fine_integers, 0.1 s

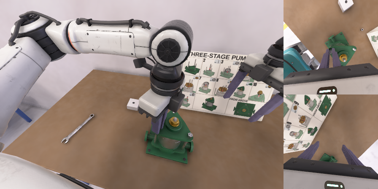R 522 -201 179, 0 1 -100, -84 -55 0, 100. L 349 52 156, 0 0 -100, 95 -32 0, 12. Base. Head 21 43. Camera 148 30 479, 69 26 -68, 36 -93 0
52209,-20062,17938,-27613,14883,43,10002,34907,5173,15648,25491,18339,11,1199,0,0,0,3656,7430

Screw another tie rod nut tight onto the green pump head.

52210,-20055,17946,-27615,14883,41,10002,35004,5209,15653,29170,11627,5,0,2,6,2,3653,7430
